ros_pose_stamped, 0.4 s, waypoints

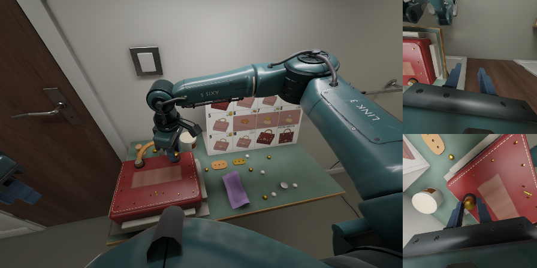R 421 21 115, 0 0 -100, -93 37 0, 30. L 307 350 173, 1 1 -100, 16 99 1, 39. Base. Head -10 43. Camera 111 -15 482, 72 -13 -68, -18 -98 0
right_pose: {position: {x: 0.4209, y: 0.0214, z: 0.1150}, orientation: {x: 0.560, y: -0.828, z: 0.001, w: 0.001}}
right_gripper: {position: 0.0298}
left_pose: {position: {x: 0.3065, y: 0.3496, z: 0.1726}, orientation: {x: 0.079, y: 0.997, z: 0.003, w: 0.003}}
left_gripper: {position: 0.0386}
base: {forward: 0.0000, left: 0.0000, turn_left: 0.000}
head: {pan: -0.176, tilt: 0.751}

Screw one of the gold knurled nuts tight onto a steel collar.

right_pose: {position: {x: 0.4210, y: 0.0220, z: 0.1159}, orientation: {x: 0.483, y: -0.875, z: 0.001, w: 0.000}}
right_gripper: {position: 0.0000}
left_pose: {position: {x: 0.3064, y: 0.3501, z: 0.1726}, orientation: {x: 0.079, y: 0.997, z: 0.003, w: 0.003}}
base: {forward: 0.0004, left: 0.0004, turn_left: 0.000}
